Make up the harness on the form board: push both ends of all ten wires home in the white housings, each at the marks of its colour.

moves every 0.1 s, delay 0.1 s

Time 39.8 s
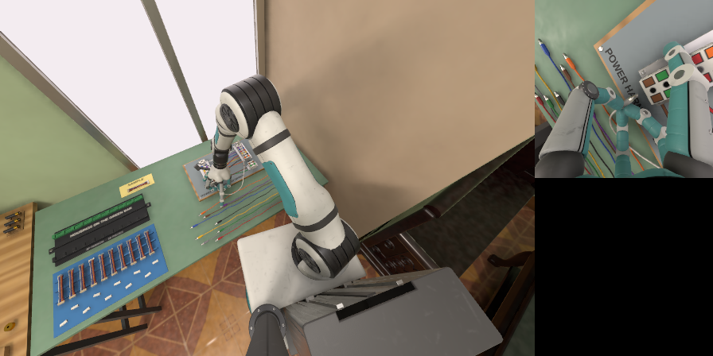C559 R441703358479593471577534554003t500486633i587467645m506504634r494504634l411471645e493564329

R496495502
R496493500
R497492502m493494494
R498493503
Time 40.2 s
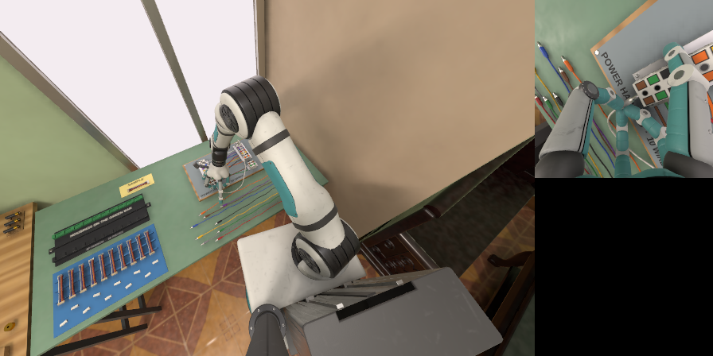C559 R439702359480593471577534554002t500486633i588471645m505504634r493503635l411471645e493563328

R498493504
R498493506
R499493507
R498494507
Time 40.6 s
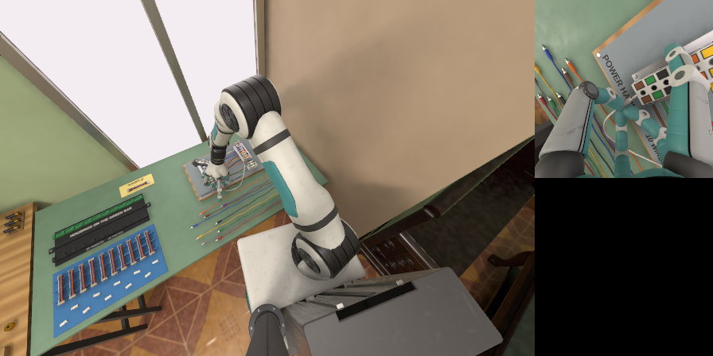C559 R439699360480593470577534554003t500486633i589471645m504505635r492503635l411471645e493563328

R498495506
R499496504
R500496504r509495495
R500497505t500505496m494496496r508497496
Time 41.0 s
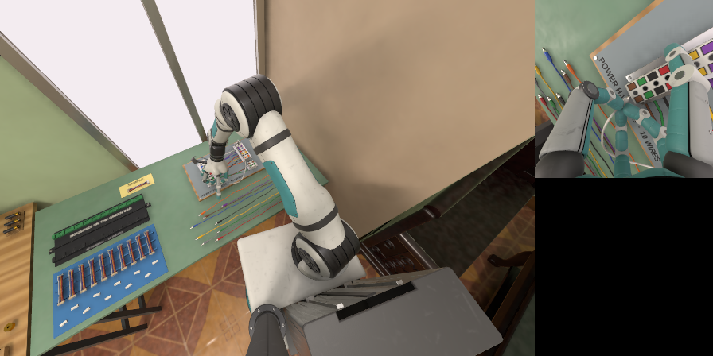C559 R438698363479593471577534554002t500486633i589471645m505503634r493502634l411471645e494563328

R499498505t500504497i501500499m495498497r507498497l499500500
R499499504i504499498m495499498r506497497l497499499
R500497502501500499500i505499498l496499498
R501485500503500496500l496499498
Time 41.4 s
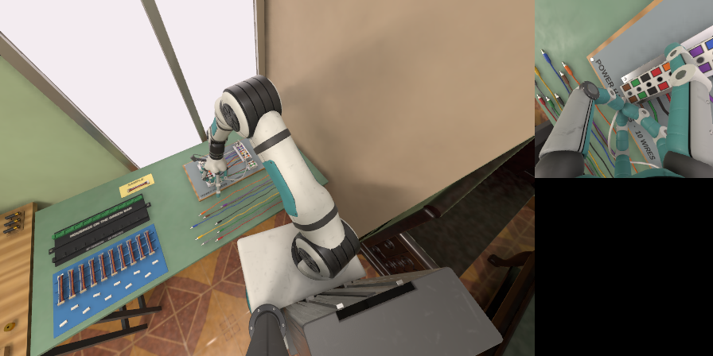C559 R437697365480593471577534554001t500486633i591470644m505502634r494504636l409471644e494564329

R499473501505500493500i503499499m495499498
R489476514506500491500l498499499
R477486530506500490500
R471495539506499490500
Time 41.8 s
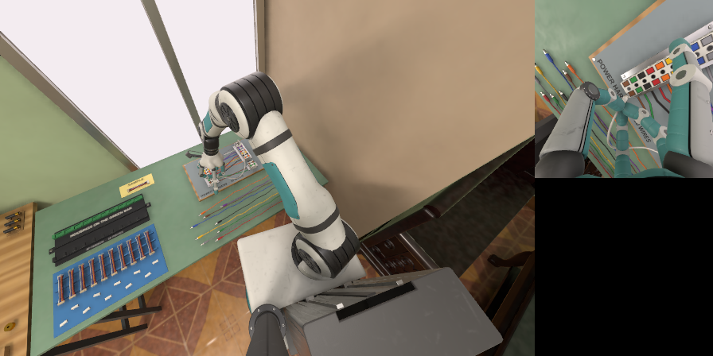C559 R434689370490597478580521556001t500488632i595469643m505501634r494504636l406470642e490563327

R470498540505499492500
R473499537505500493500i499500500m495498497r507496495
R475499534505500494500t500503498i498500501m494498497r507495495l502501501
R478501529504500495500t500504497i497501501m494497496r508494494l504501502
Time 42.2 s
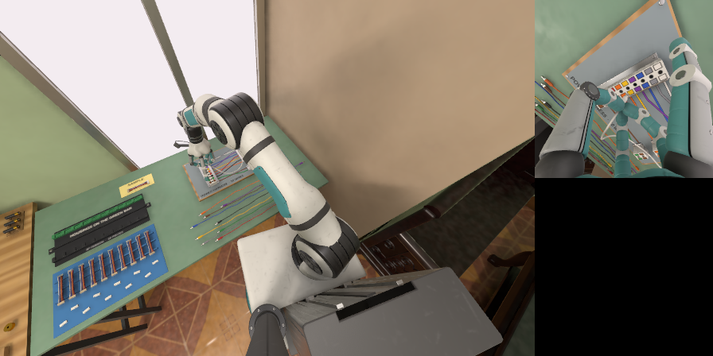C559 R422688387503599485582506557001t500487632i594469643m505501634r494504636l406469642e482581332

R483507523503500496500t500505497i496501502
R490508514502500497500t500505496m493496495r508493493l503501502
R497503505t500506496i498501501r509493493
Rl502501501
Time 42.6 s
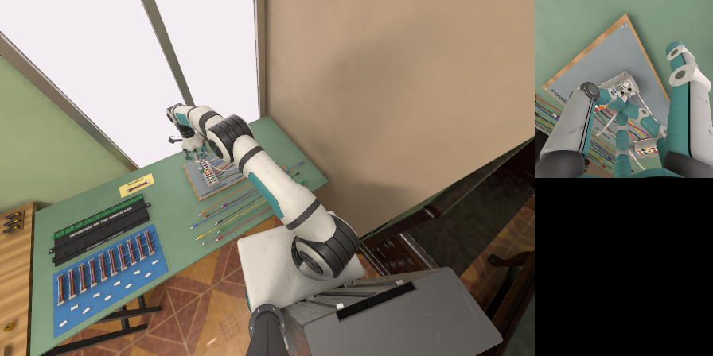C559 R415691395509599488582499557000t500488632i590470645m505501634r494503637l409470645e478594334

R501498500501499501500r509493492
R501499500i499500500
hold
Rt500504497m493497496r508494493
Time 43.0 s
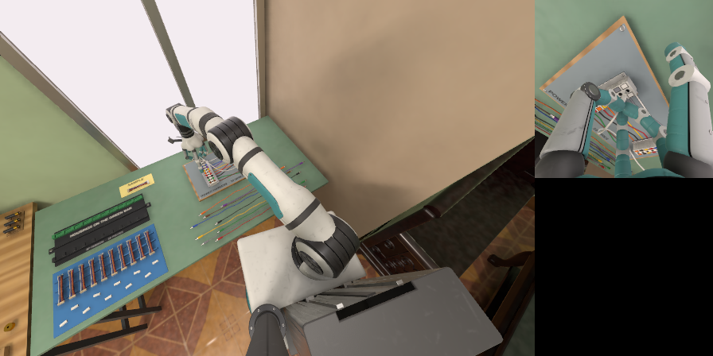C559 R415691396508599489582500558000t500489631i589471645m505500634r494503637l411471645e478594334

Rt500502498i501500500m494498497r507496494l499499499
Rt500501499i505499498m494499498r506496495l495498497
R502498499t500502499i506498497r507496495l494498497
Rt500503498m494498497r507495494
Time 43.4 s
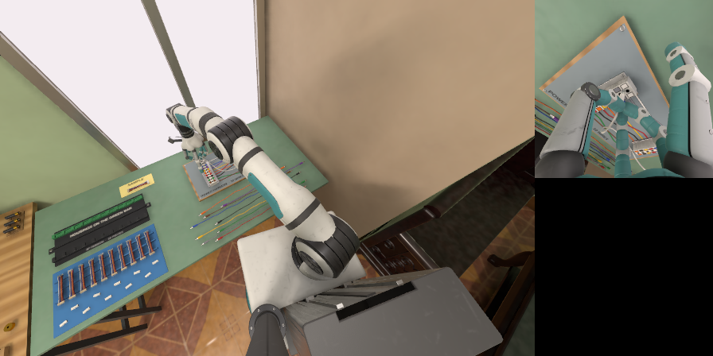C559 R415691396508599489582500558000t500489631i592470644m505500634r494503637l409470644e478593334

Ri501499499l498500499
Rt500504497i499500501m493497496r508494493l501500501
Ri498501501l503501501
Rt500505496i497501502m493497495r509494492l504501502
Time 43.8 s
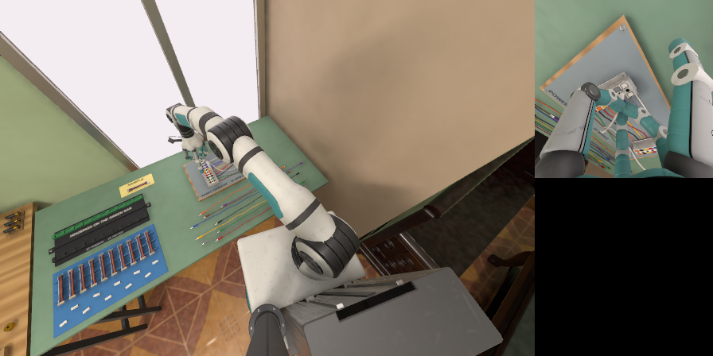C559 R415691396508599489582500558000t500489632i594469643m505500634r494502637l406469643e478593334

Ri497501502
Ri497501501l502501501
R503499501
R507501505t500503498m494498497r507496494
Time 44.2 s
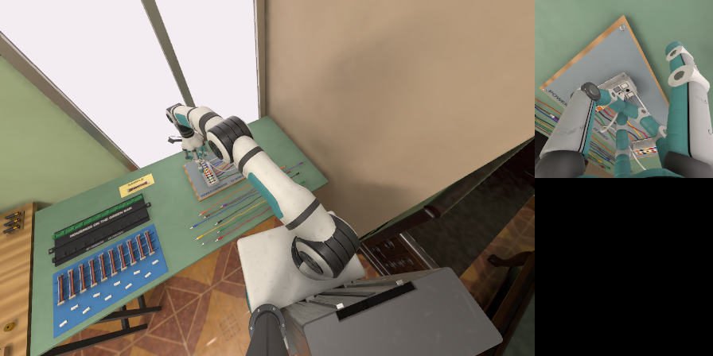C559 R415691396508599489582500558000t500489631i589471645m505500634r494502637l410471645e478593335

R508503505t500502499i505499498m495499498r507497495l496498498
R504505502i507498497m494499498r507496495l493498497
R500504500t500503498i506498497m494498497r507496494l494498497
R498503499r508495494
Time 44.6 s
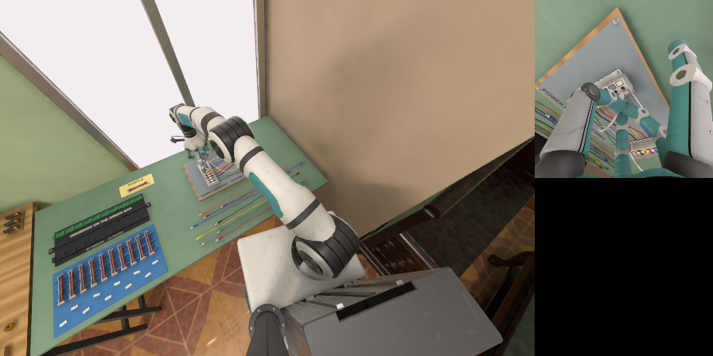C559 R416692398508599489582500558000t500489631i595469642m505500634r494503637l404469642e478595336

R497503499t500503498i500500499m493497496l501500500
R497503499t500504497i498501501r508494493
R498503498i497501502m493496495l503501502
R500502498t500505497i496501502r509494492l504501502
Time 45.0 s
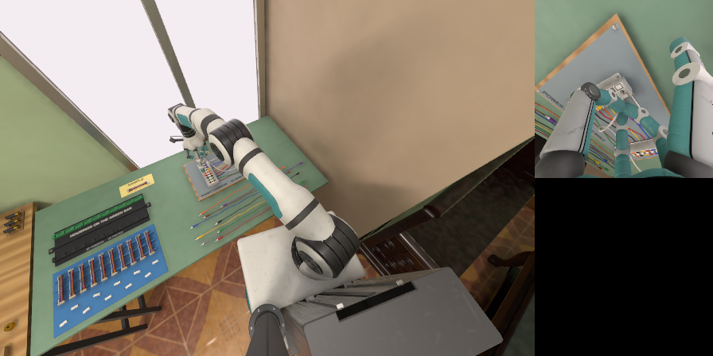C559 R415693398508599489582500558000t500489631i594469642m505500634r494502636l406469642e477597336

Ri496501502
Ri497501502l503501502
Ri498501501l502501501
R500503498t500507495i502500499m491494493r510492490l499500499
R499505496i505498497r510491490l495499497
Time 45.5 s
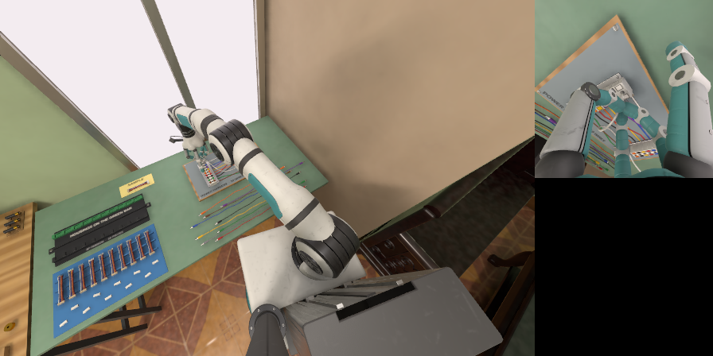C559 R415693398508599489582500558000t500489631i590471645m505500634r494502636l410471645e477597336

R498506496t500508494i507498496m491494492r511491489l493498496
R500508497i506498497m490493492l494498497
R501510497t500509494r511490489
R502511497t500509494m490493491r512490488
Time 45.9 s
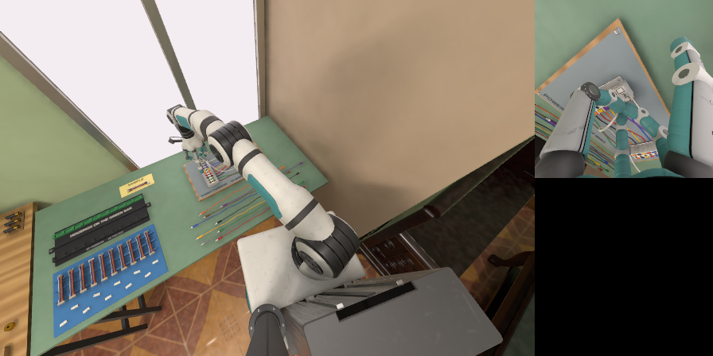C559 R414694398508599489582500558000t500489630i598468641m505500634r494502636l403469641e476598336

R503512497m490492491
Rt500510493m490492490r512489487
R503511498i499500500m489491490r513489487l501500500
Rt500511493i499500501r513488486
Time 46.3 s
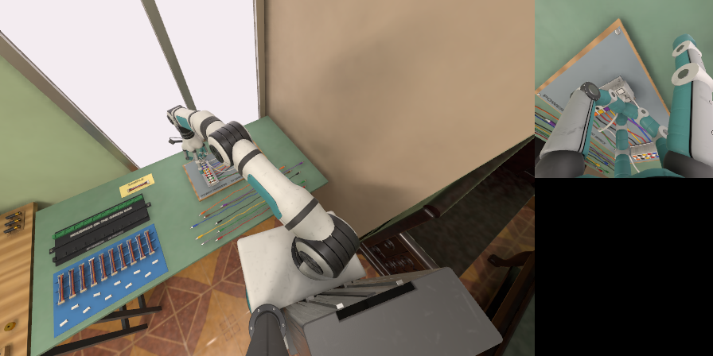C559 R413694398508599489582500558000t500489630i598468640m504500633r494502636l402468640e476598336

hold
R503512498t500512492i498501501m489490489r514488485l501500501
R503514498t500512491i499500500m488490488
R503516498t500513491i499500500r514487484l502501501
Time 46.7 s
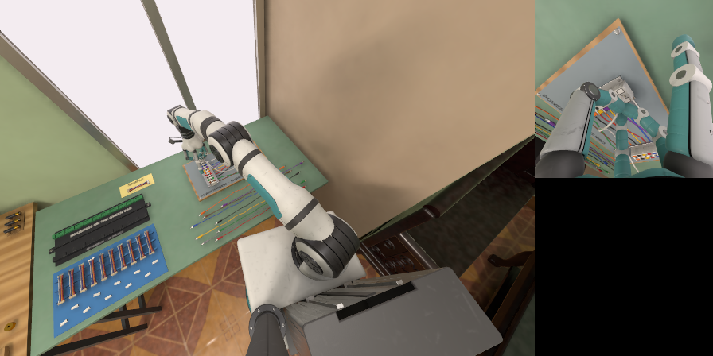C559 R413694398508599489582500558000t500489630i596469642m504500633r494502636l403468641e476599336

Rt500513490i498501501m488489487l502501501
Rr515486483l502501501
Rt500514490i498501501m487488487
Rt500514489i498501501m487488486r515485482l502501501
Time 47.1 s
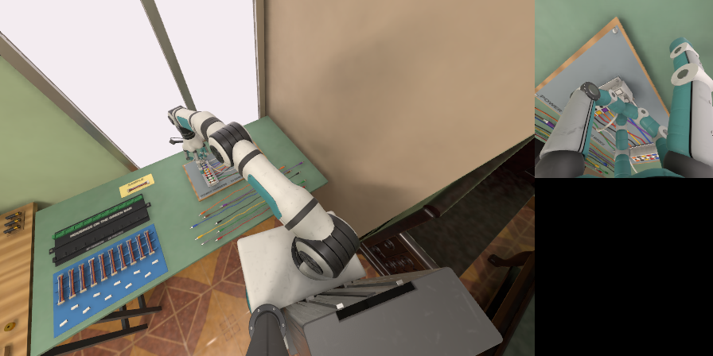C559 R414695398508599489582500558000t500489630i594470643m504500633r494502636l407470643e476599336

Rm488488486
R502510497t500510493i504498498m492493491r511491487l496499498
R502509497t500502499i511496493m499504496r503502493l487495492
R502506497t500495503i513496491m505511500r497510497l486495491
R502503497t500493505i512496491m505511501r496510498l488496491
Rt500491507i509497493r497508499l492497493
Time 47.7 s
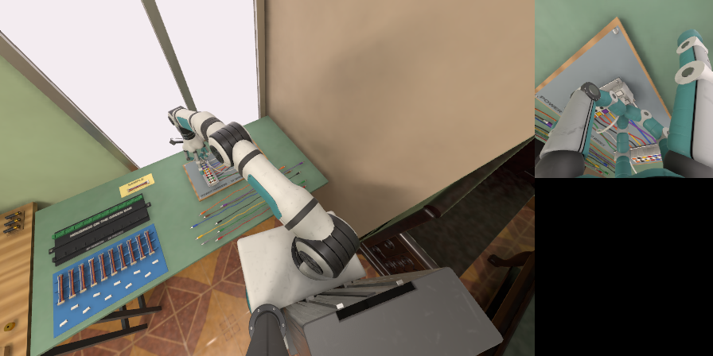C559 R414696398508599489582500558007t500490627i606466635m508509632r492510632l393465634e477599336

Rt500491508i506498495r499503500
R502502497t500491508i504499497l497499497
Rt500490508
R502500497t500490508
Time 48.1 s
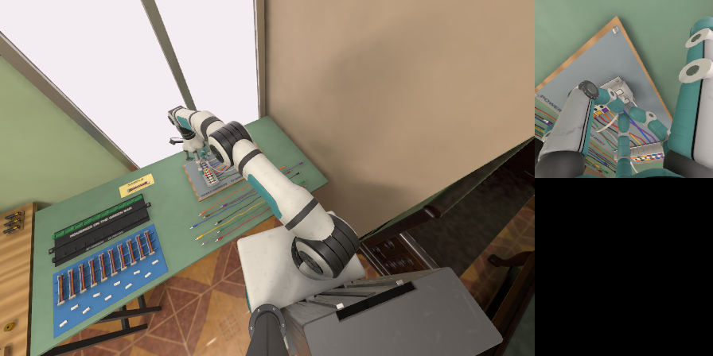C559 R414695397508599489582500558016t500484632i613463629m510512633r490513632l388463630e477598336

R502485498503500502500t500496504
R503464499506501504500t500503498
R510452498508504505500t500505497
R520454497507508505500t500504497
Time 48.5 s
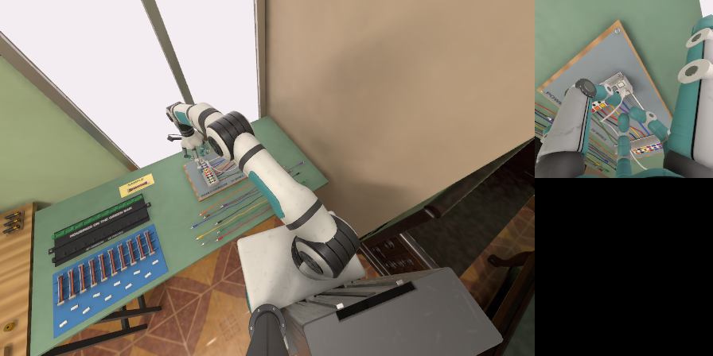C559 R416684397503600496583499556017t500482634i613463629m510513633r490513632l387463629e481582332

R541471497505517503500
R560491496502526501500
R568501496500530500500
R569502495499531500500
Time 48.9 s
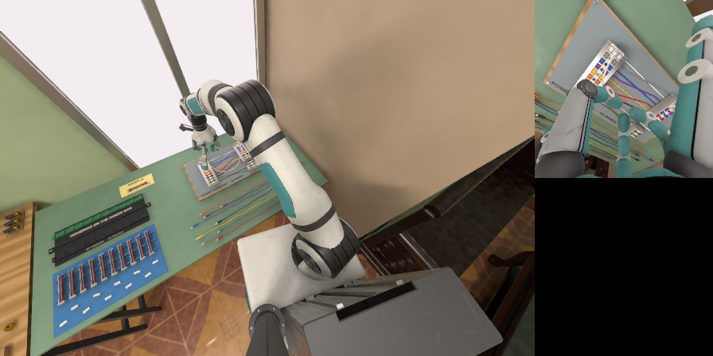C559 R438677396500600501597500524016t500484633i613463629m510513633r490513632l387463629e494562327

R568502494499530499500
R568502495500530499500
R568502495500530499500
R569502495500530500500
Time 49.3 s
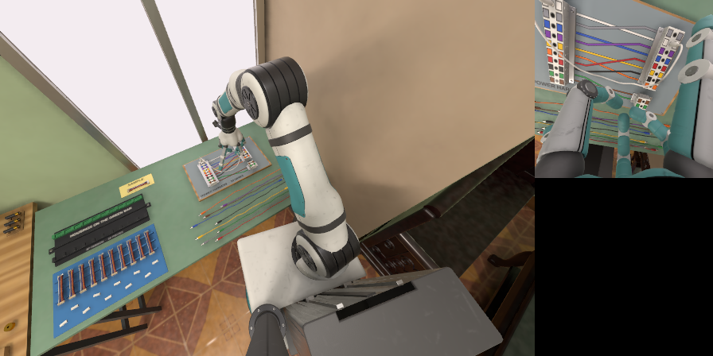C559 R468678394500600500598500478016t500484633i613463629m510513633r490513632l387463629e508552325

R568502496500530500500
R568502496499529499500
R567505495499528499500
R563511496500527499500
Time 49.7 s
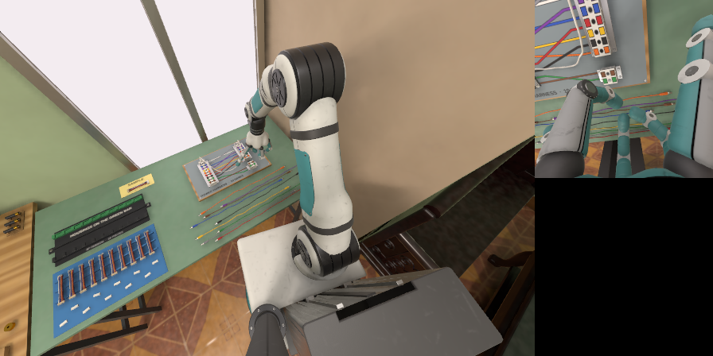C559 R497680393500600500578500438016t500484633i613463629m510513633r490513632l387463629e520546323

R554522496500523499500
R544532497500517499500
R533533498500512499500
R523527498500508499500
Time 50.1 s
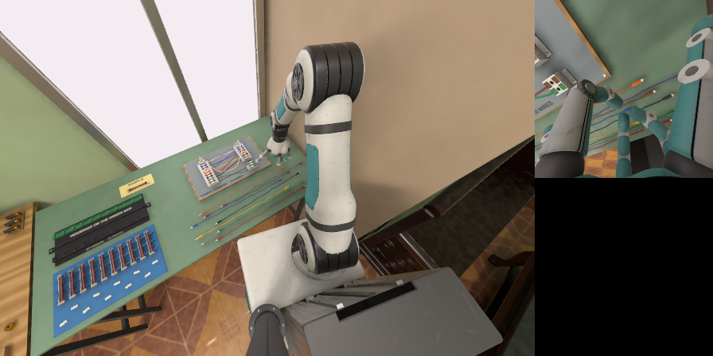C559 R516692392500600499558499418016t500484633i613464629m510513633r490513632l387463629e527549329

R512515498501504500500
R504504499501501500500
hold
hold
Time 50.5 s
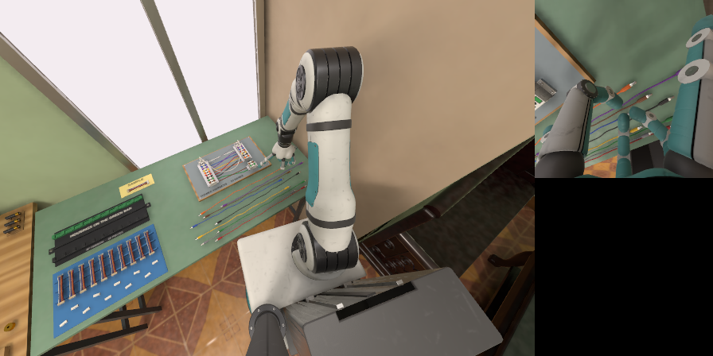C559 R519696391500600500555500416016t500484633i613464629m510513633r490513632l387463629e528551332

hold
R501499499
R501509499500499500500
R500527500500497500500
R500535501500497500500
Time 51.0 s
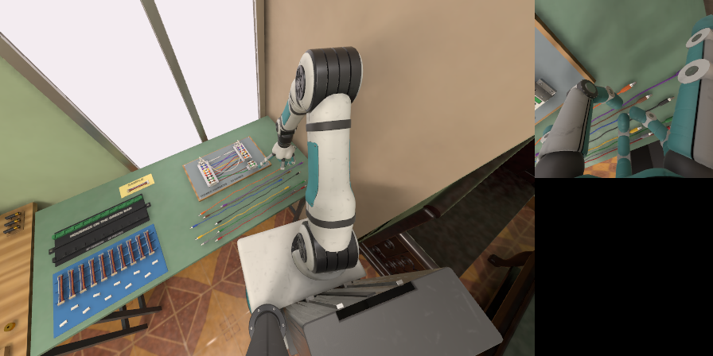C559 R519699392500600500556500417016t500484633i613464629m510513633r490513632l387463629e528554335

R500530500500498500500
R501518499
R501507499
R501501499
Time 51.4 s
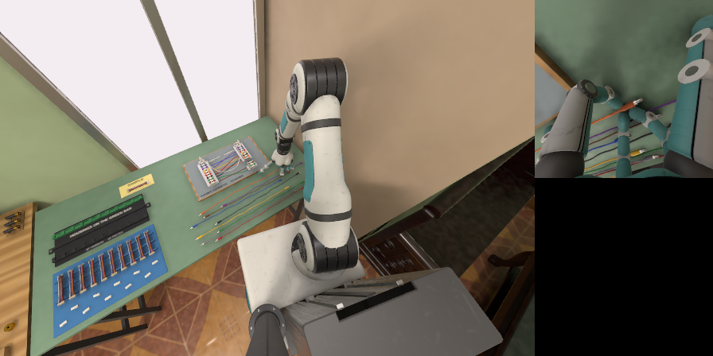C559 R519710392500600500558499419015t500484632i613464629m509512632r491513632l387463629e527560340

Rt500503501m498498501r502498501
Rt500504501m497497501r503497501
Rt500504501m497497501r503497501
Rt500505500m497496500r503496500
